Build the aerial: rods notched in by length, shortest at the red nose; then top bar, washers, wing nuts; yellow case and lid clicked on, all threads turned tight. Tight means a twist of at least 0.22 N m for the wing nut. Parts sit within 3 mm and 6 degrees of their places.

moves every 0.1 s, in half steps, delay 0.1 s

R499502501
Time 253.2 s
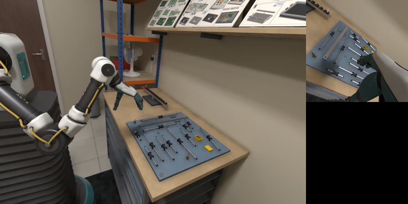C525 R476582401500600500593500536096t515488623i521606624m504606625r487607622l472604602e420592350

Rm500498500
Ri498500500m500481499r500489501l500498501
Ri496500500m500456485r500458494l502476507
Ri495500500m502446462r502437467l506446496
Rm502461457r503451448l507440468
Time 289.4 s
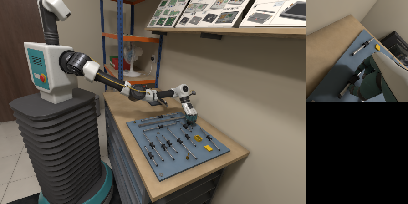C525 R572629451500600500553500415015t515525625i515568625m506543573r490540565l479539558e481583448

Rt501512497i501487497m500500497r500500497
R500498497m500500497r500500497l501501498
R500488497500498500500m500500497r500500497l500500498
R500472497500496500500
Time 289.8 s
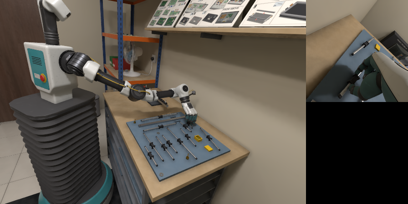C525 R572628451500600500553500415015t515526624i515568625m506543569r490540561l479540555e481583448

R503456497500492500500i502488497m500500497r500501497l500500498
R497436503500484500500
R488418516501472501500m500500497r500501498l500501498
R473414538501464501500
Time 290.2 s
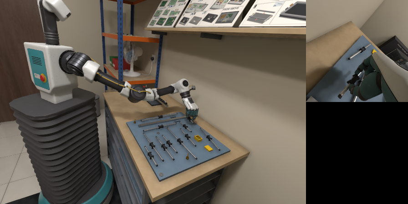C525 R572617452500600500560500420015t515526624i515568625m507543565r490541558l479540553e482583443

R460432561500460500500m500501498r499501498l500501499
R448460582500458500500
R442486591500460503500
R440498594500460503500m500501500r500502499l500501499
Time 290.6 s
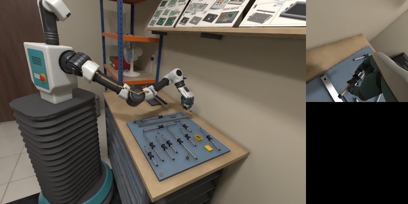C525 R563605466501600499580499440015t515526624i515568625m507544563r490542556l478541552e481585436

R438504596501460501500
R438502596501460501500
R438502596501460501500
R441502595501460501500
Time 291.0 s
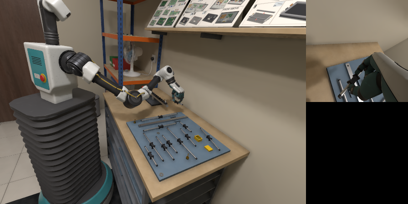C525 R551605485500600499593500464016t515526624i515568625m507545563r490543555l478542551e477592442

R440504594501458501500
R440504594501460501500
R440502594501460499500
R440502597501460499500
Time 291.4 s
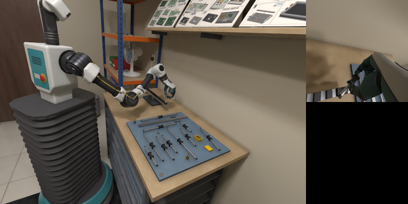C525 R539605505499600499600501491016t515526624i515568625m507545563r490543555l478542551e470598453

R441502593500460500500
R441502593501460501500
R440502594501460501500
R440502594501460501500
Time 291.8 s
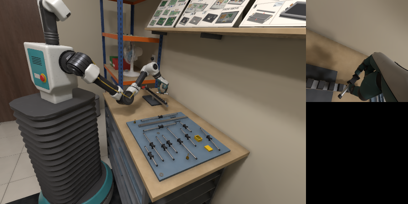C525 R526605525500600499598500520016t515526624i515568625m507545563r490543555l478542551e461601467

R440502594500460500500
R440502594500460500500
R438502596501460501500
R440502594501460501500
